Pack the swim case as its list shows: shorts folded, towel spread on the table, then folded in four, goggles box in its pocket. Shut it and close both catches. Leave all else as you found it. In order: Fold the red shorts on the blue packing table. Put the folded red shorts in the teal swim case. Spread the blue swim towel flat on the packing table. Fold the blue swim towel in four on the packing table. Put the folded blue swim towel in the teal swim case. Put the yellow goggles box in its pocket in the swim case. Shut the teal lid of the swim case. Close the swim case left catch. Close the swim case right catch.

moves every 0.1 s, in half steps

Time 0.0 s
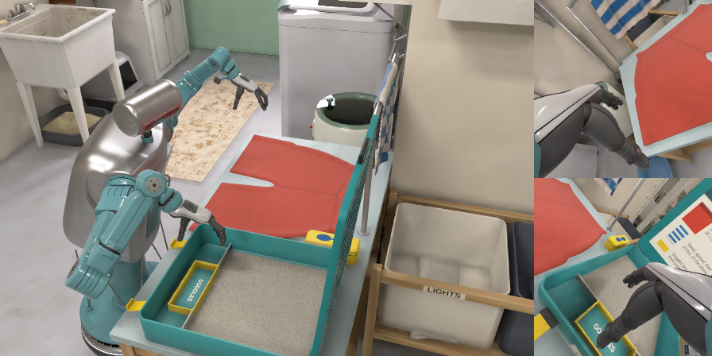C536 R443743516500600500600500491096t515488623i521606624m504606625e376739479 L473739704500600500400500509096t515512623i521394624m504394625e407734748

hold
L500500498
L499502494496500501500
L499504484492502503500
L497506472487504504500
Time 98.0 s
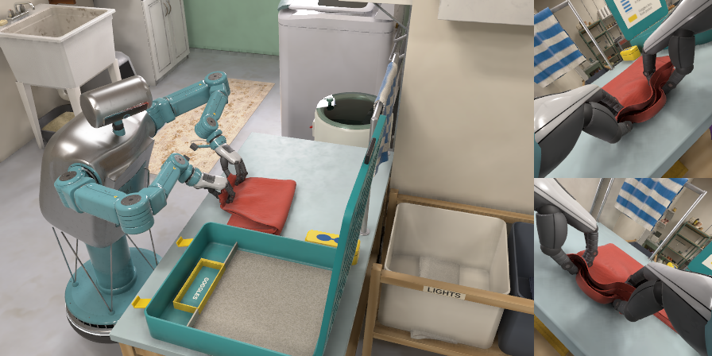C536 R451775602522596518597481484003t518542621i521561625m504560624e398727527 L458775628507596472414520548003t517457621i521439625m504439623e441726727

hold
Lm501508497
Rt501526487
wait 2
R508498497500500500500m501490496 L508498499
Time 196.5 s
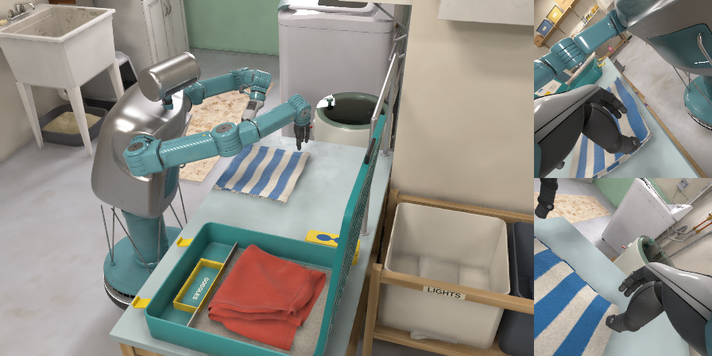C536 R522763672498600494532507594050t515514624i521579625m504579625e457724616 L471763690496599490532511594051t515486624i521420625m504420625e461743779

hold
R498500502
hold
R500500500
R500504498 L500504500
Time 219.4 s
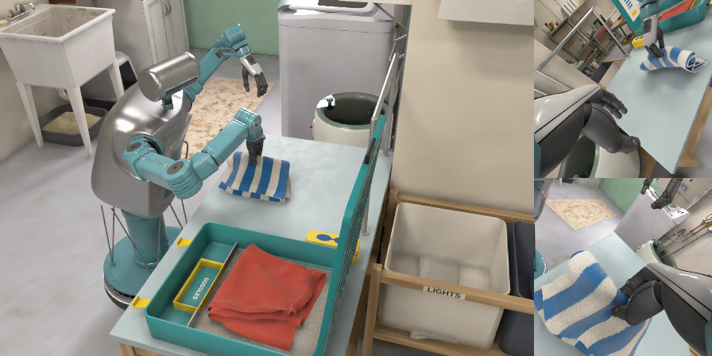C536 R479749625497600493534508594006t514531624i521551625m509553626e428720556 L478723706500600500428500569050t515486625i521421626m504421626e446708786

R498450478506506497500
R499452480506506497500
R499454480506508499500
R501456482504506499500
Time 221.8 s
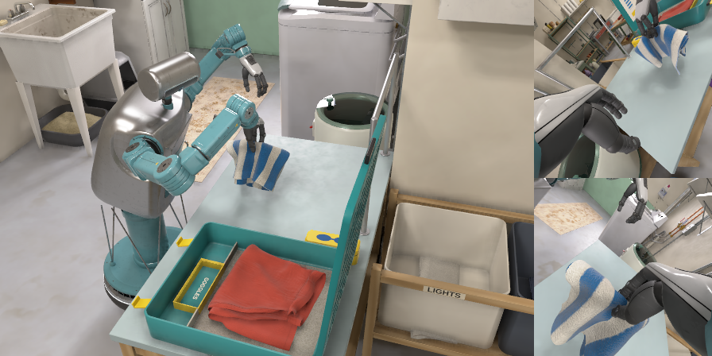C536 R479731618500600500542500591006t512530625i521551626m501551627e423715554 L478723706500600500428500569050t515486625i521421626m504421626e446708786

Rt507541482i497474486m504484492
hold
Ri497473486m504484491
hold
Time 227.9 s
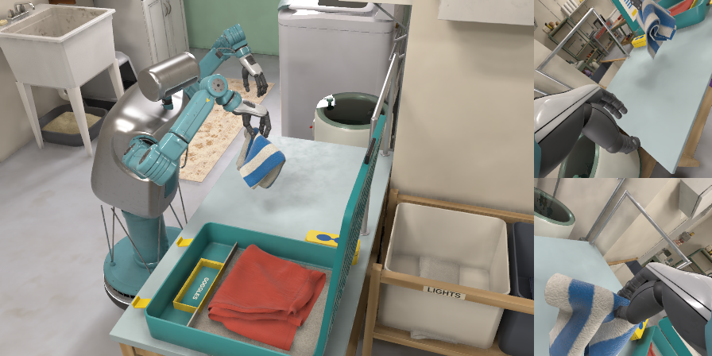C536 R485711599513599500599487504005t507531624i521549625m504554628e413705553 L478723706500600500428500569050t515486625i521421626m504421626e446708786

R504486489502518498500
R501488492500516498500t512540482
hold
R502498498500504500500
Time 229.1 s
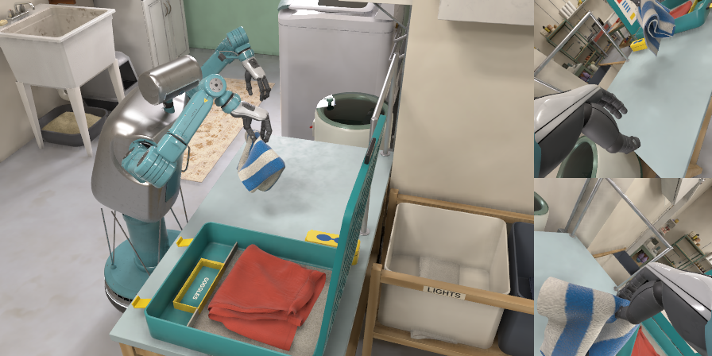C536 R486708585514599498598486489004t506532624i521548625m504554628e412703544 L482723694500600499430500572050t515486625i521421626m504421626e453709775

B528453471
B529450470
B529451470
B526455472
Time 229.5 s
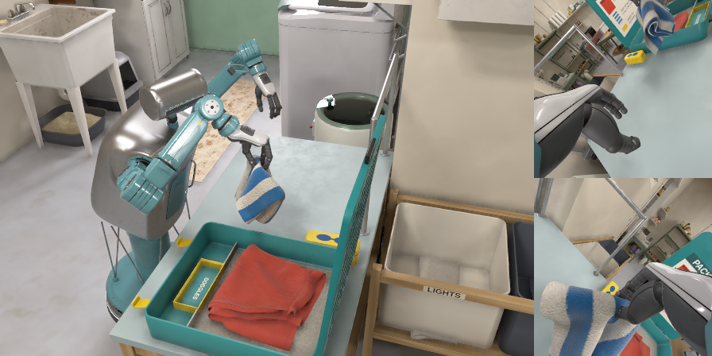C536 R485708549513599498597486480004t505532624i521548625m504554628e408704515 L491723658500600500437500578050t515486625i521421626m504421626e470708741

B521463477
B515473484
B509485491
hold
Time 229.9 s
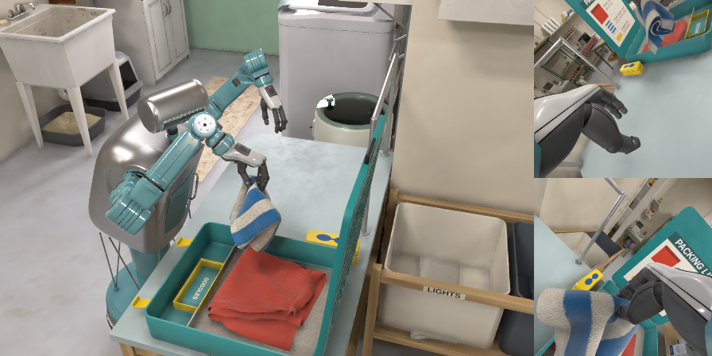C536 R483708528513599497596486475004t505532624i521548625m504554629e404704499 L495723636500600500442500581050t515486625i521421626m504421626e478708721

hold
hold
hold
hold
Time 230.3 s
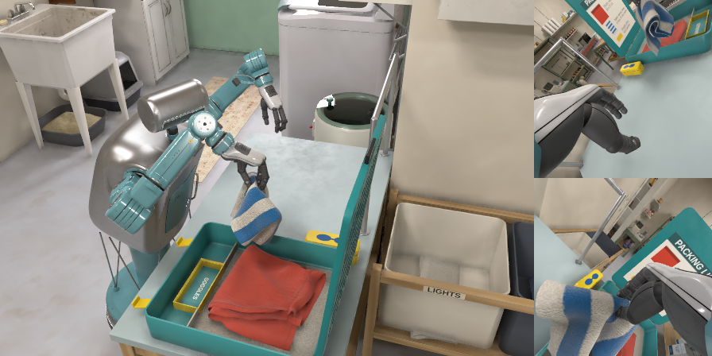C536 R483708529513599497596486475004t505532624i521548625m504554629e405704499 L495723637500600500441500581050t515486625i521421626m504421626e478708722

hold
hold
R505500485
R513500467
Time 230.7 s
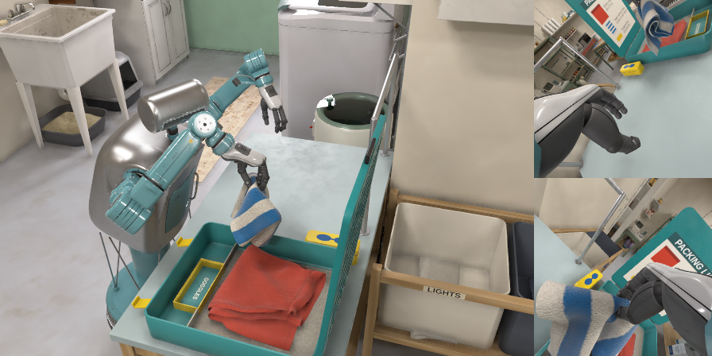C536 R483708528513599497596486475004t505532624i521548625m504554629e405704499 L495723637500600500442500581050t515486625i521421626m504421626e478708721

R516500453500502502500
R517498446
R520498442500504502500
R522498437
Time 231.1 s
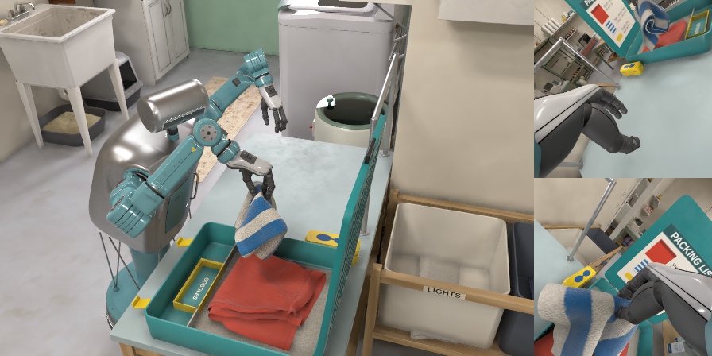C536 R487708517512599497596488474004t505532624i521548625m504554628e405706498 L495723637500600500442500581050t515486625i521421626m504421626e478708721

R523500435500504502500
R523500435
R521500435498502502500m501480489
R522500437498504502500
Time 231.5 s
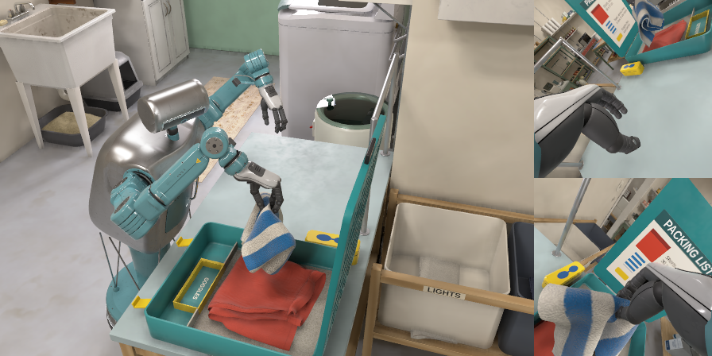C536 R492708503510599497595489472004t505532624i521548625m504554628e408707498 L495723637500600500441500581050t515486625i521421626m504421626e478708721

R520508442t514540482e509498505
R519520446500504500500
R516530451500504500500
R515536457500504502500
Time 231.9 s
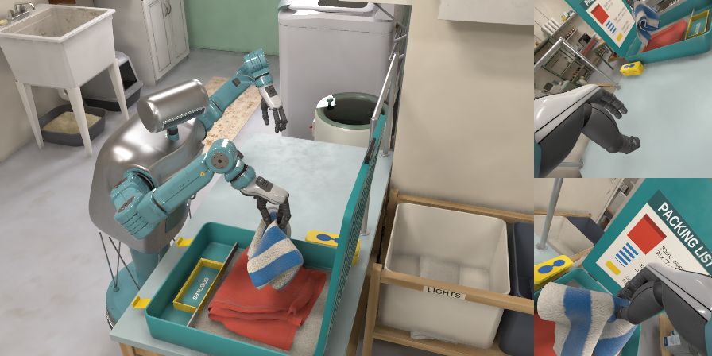C536 R496712492509600497595490469004t505532624i521547625m504554629e410708498 L495723637500600500441500581050t515486625i521421626m504421626e478709721

R512534463
R509530472500502500500
R505518485500502500500
hold
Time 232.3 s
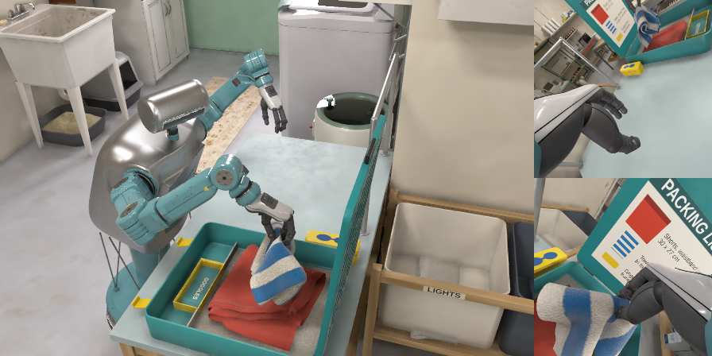C536 R498718486508600497594491468004t505532624i521547625m504554628e410711497 L495723637500600500442500581050t515486625i521421626m504421626e478709721

hold
hold
R500498500
hold
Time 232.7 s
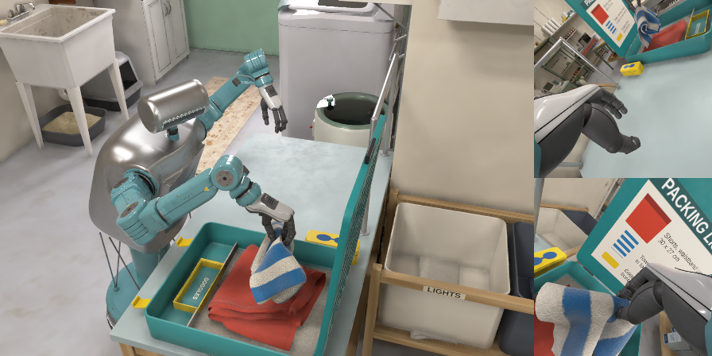C536 R498718486508600497594491467004t505532624i521547625m504554628e410711497 L495723637500600500442500581050t515486625i521421626m504421626e478709721

hold
hold
hold
hold
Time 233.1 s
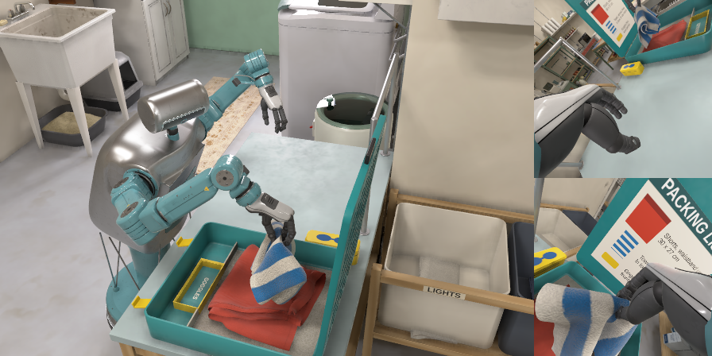C536 R498718486509600497594491467004t505532624i521547625m504554628e410711497 L495723637500600500442500581050t515486625i521421626m504421626e478709721

hold
hold
hold
hold
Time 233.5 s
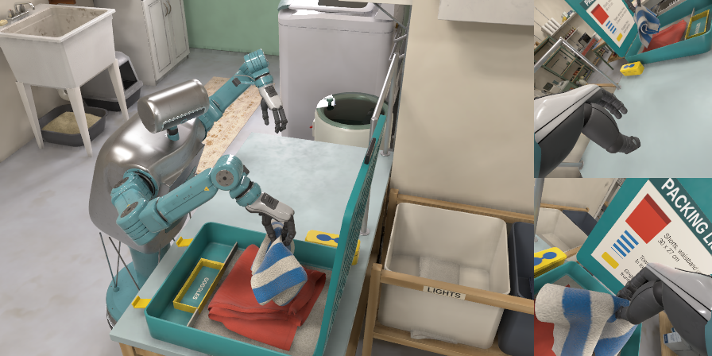C536 R498718486509600497594491467004t505532624i521547625m504554628e410711497 L495723637500600500442500581050t515486625i521421626m504421626e478709721

hold
hold
hold
hold
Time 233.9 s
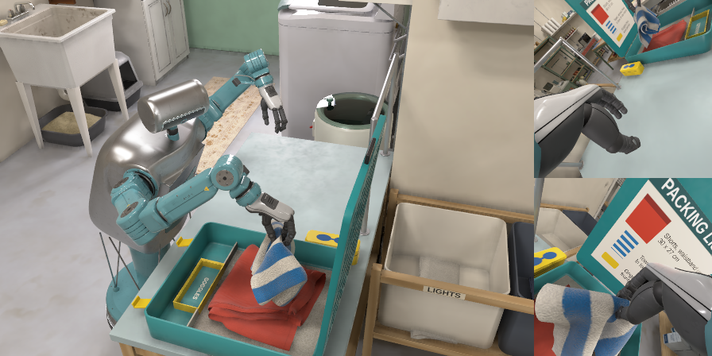C536 R498718486509600497594491467004t505532624i521547625m504554628e410711497 L495723637500600500442500581050t515486625i521421626m504421626e478709721

hold
hold
hold
hold
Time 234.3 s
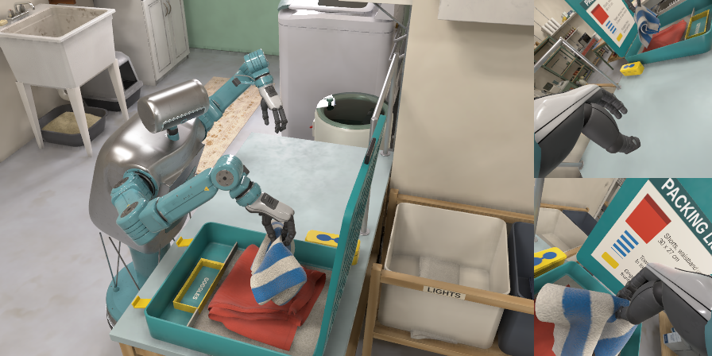C536 R498718486509600497594491467004t505532624i521547625m504554628e410711497 L495723637500600500442500581050t515486625i521421626m504421626e478709721

hold
hold
hold
hold
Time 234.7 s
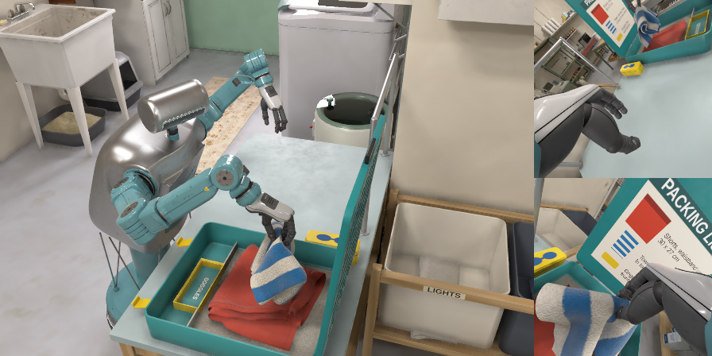C536 R498718486509600497594491467004t505532624i521547625m504554628e410711497 L495723637500600500442500581050t515486625i521421626m504421626e478709721

hold
hold
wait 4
R504500499500510500500
R508500497502520500500
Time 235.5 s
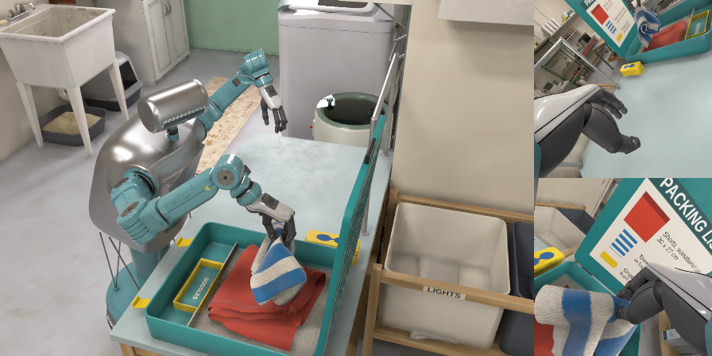C536 R499718485508600497592491463004t505532624i521547625m504554628e411711498 L495723637500600500442500581050t515486625i521421626m504421626e478709721

R508500499502526500500
R508502497502526500500
R506504497502526500500
R506506499502526500500
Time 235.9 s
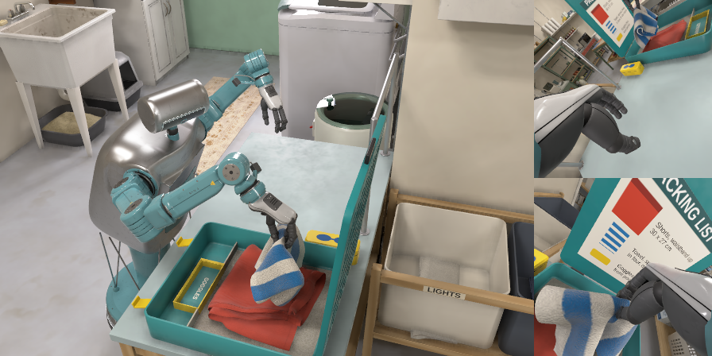C536 R500719485508600497584492446003t504532624i521547624m504554628e413710499 L495723637500600500441500581050t515486625i521421626m504421626e478709721

R506504499502524500500
R504506499502524500500
R502506498502526500500e505490507
R502508500502526500500
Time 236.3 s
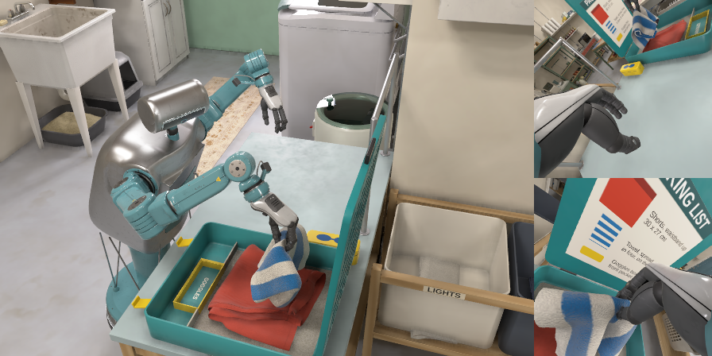C536 R501720485508600497572492431003t503532623i521546624m504554629e414709500 L495723637500600500442500581050t515486625i521421626m504421626e478708721

R502508500502524500500
R500512500502522500500
R498518500500516498500
R498526502
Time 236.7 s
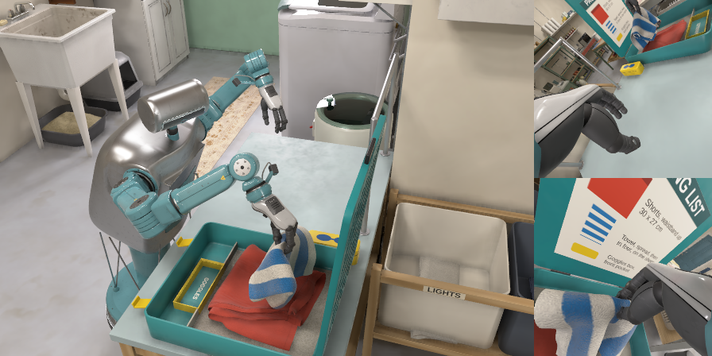C536 R501723485509600497562492422003t502533623i521546624m505554629e415709501 L495723637500600500442500581050t515486625i521421626m504421626e478708721

R496534501499500496500
R494538501499500494500
R489534504499500492500
R487532506497500492500
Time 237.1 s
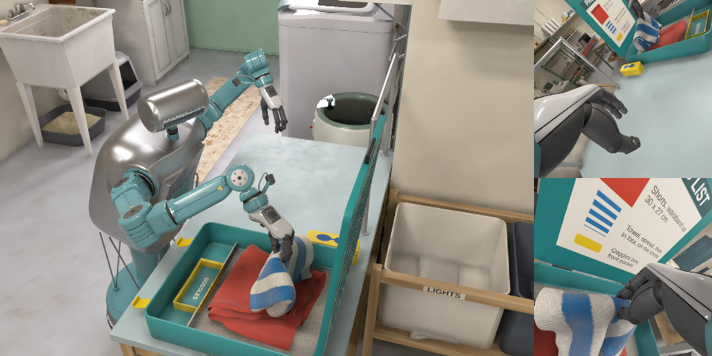C536 R499731485513599495562488422003t502533623i521546624m505554629e411713497 L495723637500600500442500581050t515486625i521421626m504421626e478708721

R479528508497500492500
R475526508499500492500
R473526509498500490500e458518483
R473526509496500490500e461518484
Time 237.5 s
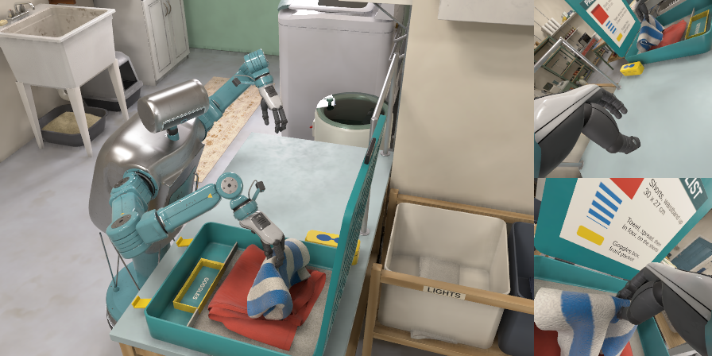C536 R494737487520598493561482423003t502533623i521546624m505554629e403718493 L495723637500600500442500581050t515486625i521421626m504421626e478709721

R473526509497500492500e461518486
R475528508499498492500
R477528508499500492500
R477528508499500494500
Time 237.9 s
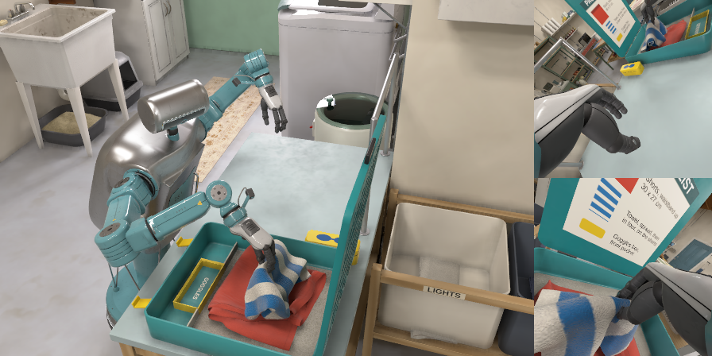C536 R489743489525596491560477423003t502533623i521546624m505554629e396722490 L495723637500600500442500581050t515486625i521421626m504421626e478709721

R477528510499500494500
R479526508497500492500
R487516504
R494506501
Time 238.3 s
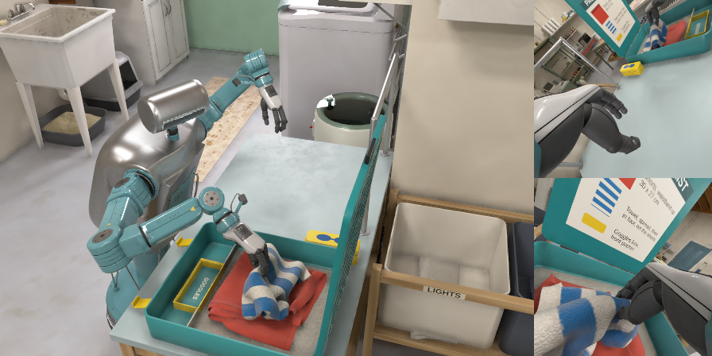C536 R486747490529595490559474424002t502533623i521546624m505554629e390725489 L495723637500600500442500581050t515486625i521421626m504421626e478709721

hold
hold
hold
hold
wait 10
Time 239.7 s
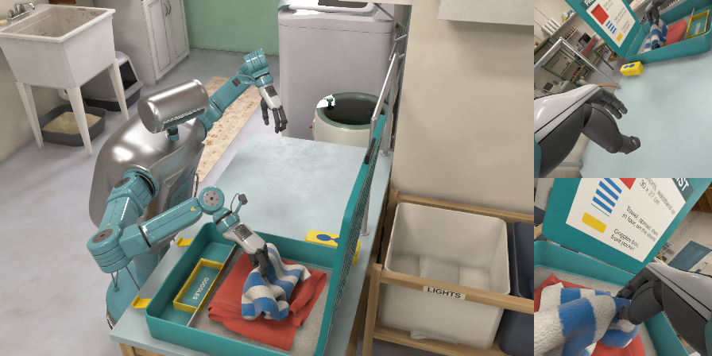C536 R486747490529595490559474424002t502533623i521546624m505554629e390725489 L495723637500600500442500581050t515486625i521421626m504421626e478709721

R494506503500500498500
R489512504
R483518505500500498500
R479520508500500498500
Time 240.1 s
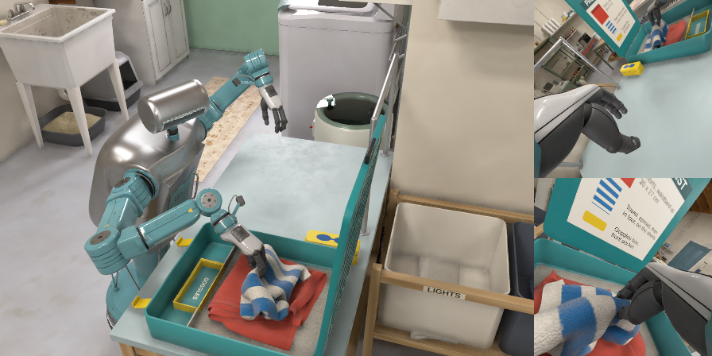C536 R484749491530595490559473424002t502533623i521546624m505554629e388727488 L495723637500600500442500581050t515486625i521421626m504421626e478709721

R477524508499500496500
R475526508499500496500
R475526508
R475526508500500498500
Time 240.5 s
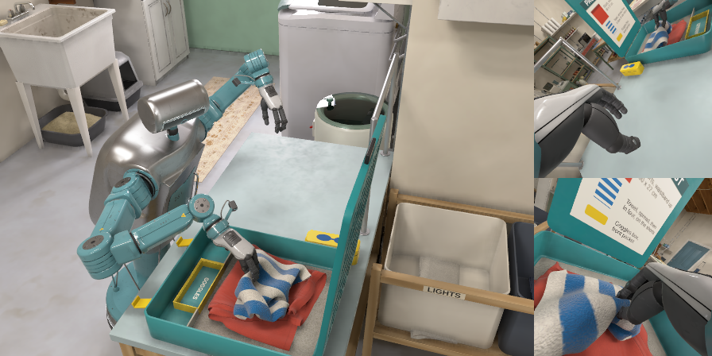C536 R479754492532594489558472424002t502533623i521546624m505554629e383730488 L495723637500600500442500581050t515486625i521421626m504421626e478709721

R473528509500500498500
R475526508
R477524508500500498500
R479522508
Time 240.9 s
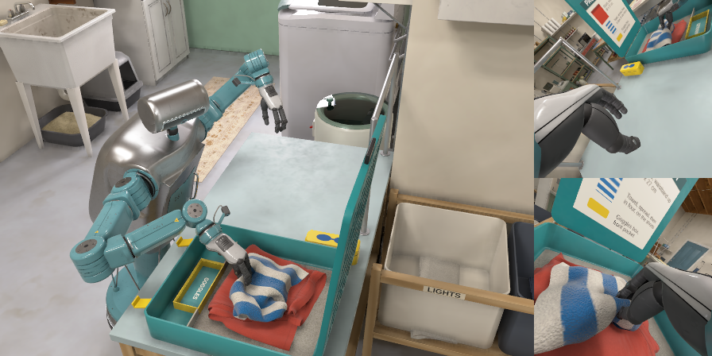C536 R474759494533594489558470424002t502533623i521546624m505554629e377733488 L495723637500600500442500581050t515486625i521421626m504421626e478709721

R483520507500500498500
R487514504
R490510504
R496504501
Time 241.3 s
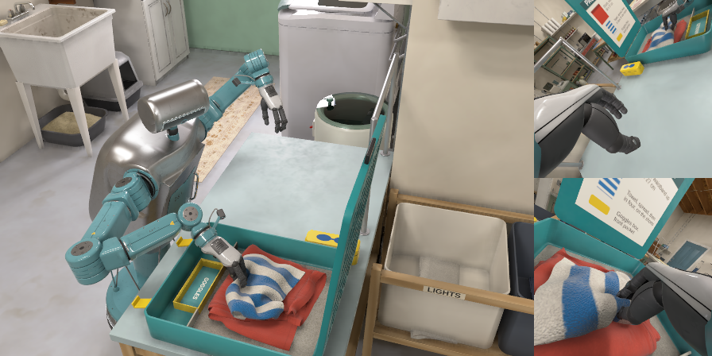C536 R471762495534593488557470424002t502533623i521546624m505555629e374735488 L495723637500600500441500581050t515486625i521421626m504421626e478709721

hold
hold
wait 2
R503498504
R507496507500502500500
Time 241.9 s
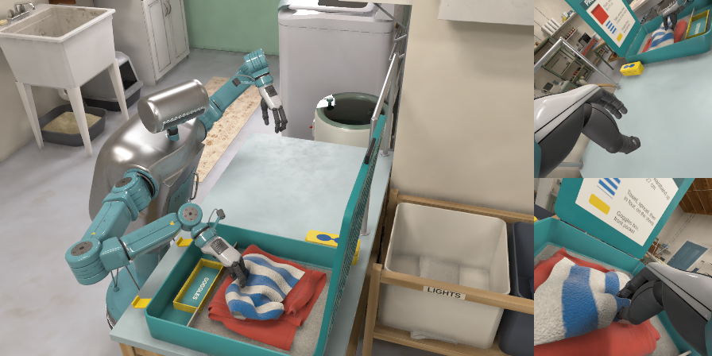C536 R471762495534593488557470424002t502533623i521546624m505555629e374735488 L495723637500600500442500581050t515486625i521421626m504421626e478709721

R512494510500504498500
R517494513502504498500
R517496515502504498500
R519498515502504500500
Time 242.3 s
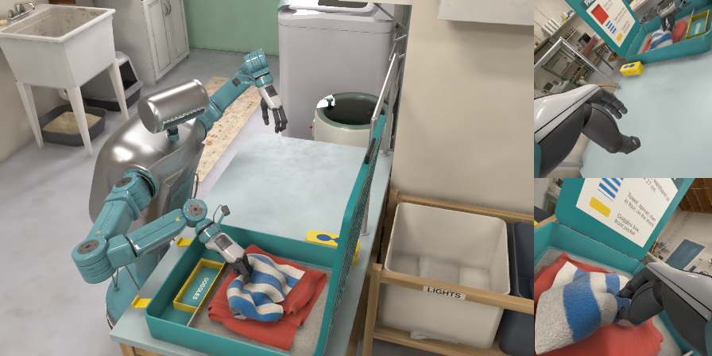C536 R474761498534593488555470422002t502533623i521546624m505555629e379733488 L495723637500600500441500581050t515486625i521421626m504421626e478709721

R518500513502506500500e530484499
R518502513502506498500
R516502509502504498500
R514504508502504500500
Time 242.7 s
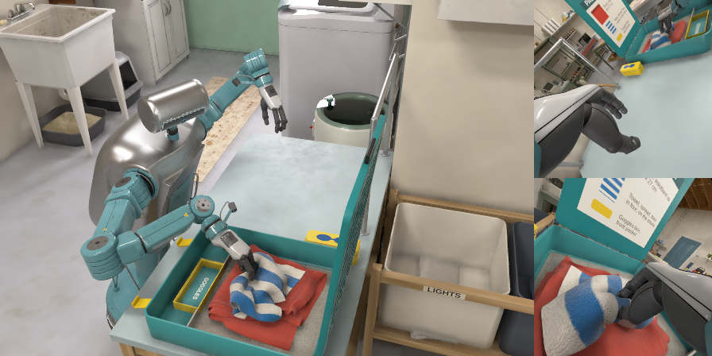C536 R477761500534593488552471420002t502533623i521546624m505555629e385731488 L495723637500600500442500581050t515486625i521421626m504421626e478708721

R509502505
hold
hold
hold
R495496495500498500500
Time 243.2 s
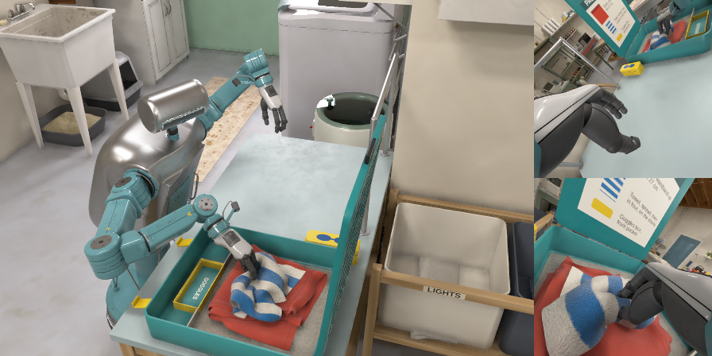C536 R478762501534593488551471419002t502533623i521546624m505555629e387730488 L495723637500600500442500581050t515486625i521421626m504421626e478709721

R490492492
R485490486498496500500
R481490485498496500500
R479494483498496500500
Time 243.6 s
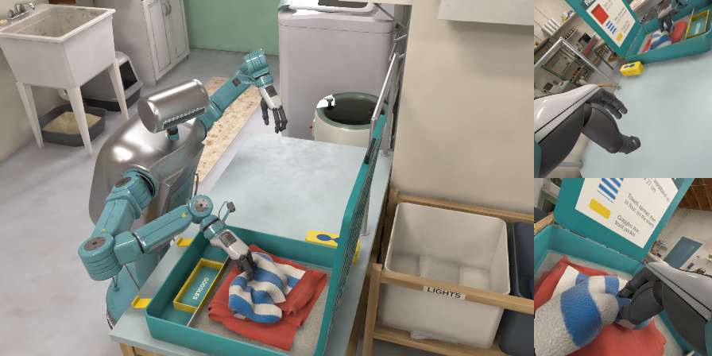C536 R476760499534593488553471420002t502533623i521546624m505555629e382731488 L495723637500600500441500581050t515486625i521421626m504421626e478709721

R479500483498496498500
R481506483498494500500
R481512485498494500500
R484516489498494500500
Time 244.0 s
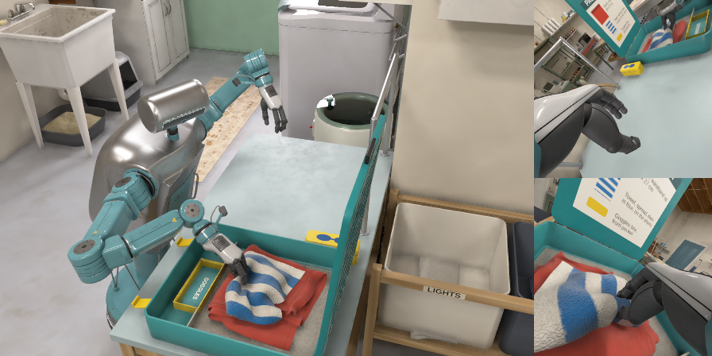C536 R472761495534593488556470423002t502533623i521546624m505555629e375734488 L495723637500600500442500581050t515486625i521421626m504421626e478709721

R486516490
R493510493500498500500
hold
hold
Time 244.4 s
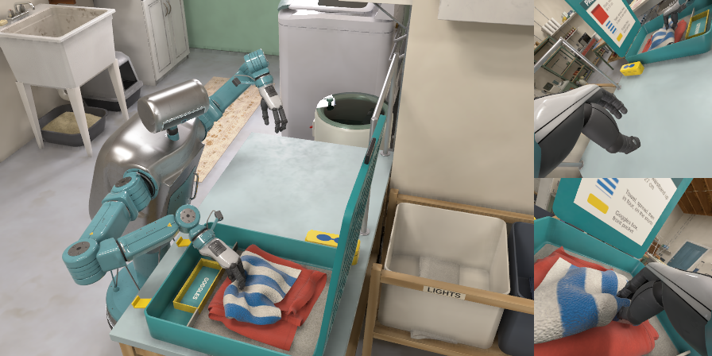C536 R470763494534593488558469424002t502533623i521546624m505555629e372735489 L495723637500600500441500581050t515486625i521421626m504421626e478709721

hold
Rt516538484i497478488
Rt515531489i498486492m500485491
Rt513512498i500502499m500499496
Rt513507501i500507501
R498500498t515501502i500513501m502506498
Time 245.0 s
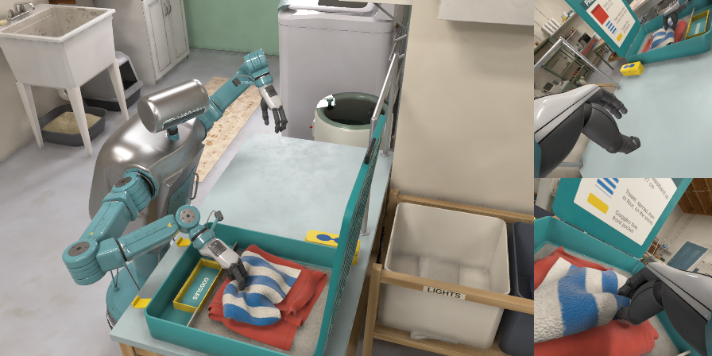C536 R470763494534593488558469424009t505533624i522554626m504559628e372735489 L495723637500600500442500581050t515486625i521421626m504421626e478709721

Rt516504501i499507500m501499496
R498498500t514501500i499511499m500503496
Rt510504499i499505499m500499497
R500498500500502502500t507498498i499509498m500505497
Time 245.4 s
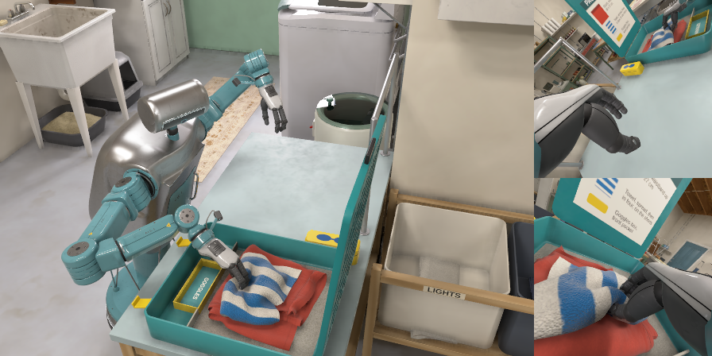C536 R469763494534593489558470424017t519532625i521565625m504563624e371736489 L495723637500600500442500581050t515486625i521421626m504421626e478709721

R498496500i500503499m500503498
R498492500500500502500t502492498i501505500m500509499
R496486501501500504500t499492499i501502501
R494476499501500504500t498486499i500507501m500512500
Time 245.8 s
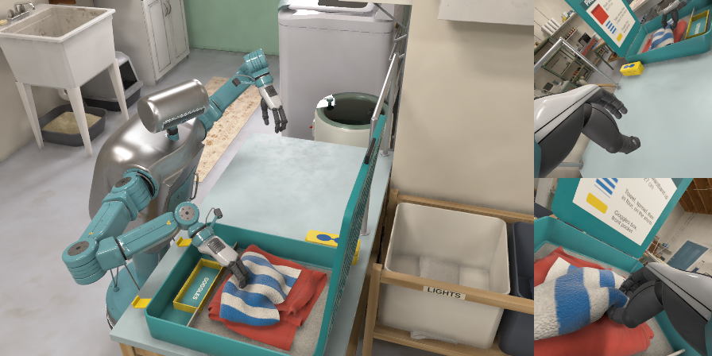C536 R469760494532594489558471424031t521524623i521570625m504571623e372735489 L495723637500600500442500581050t515486625i521421626m504421626e478709721

R492468499501500504500t496491501i500505501m500505502
R492466501501500504500t495493501i500507500m500505502
R496466501501498506500i500505500m500502502
R500468498501490508500
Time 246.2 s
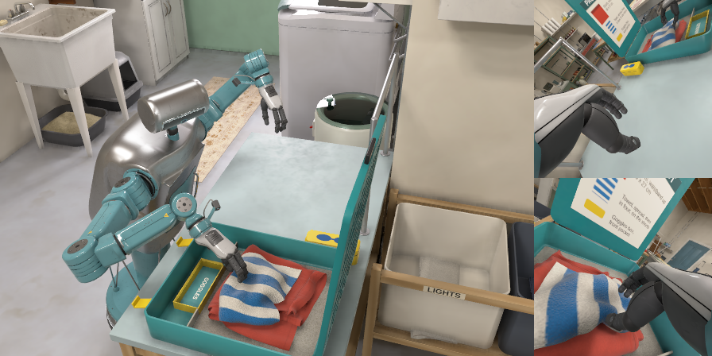C536 R467753494529595490560474424047t516516624i521577625m504577625e373733489 L495723637500600500441500581050t515486625i521421626m504421626e478708721

R501468494500480510500t499498500i500503500m500502500
R502470489498476511500
R504470485496474511500
R507470481496474511500
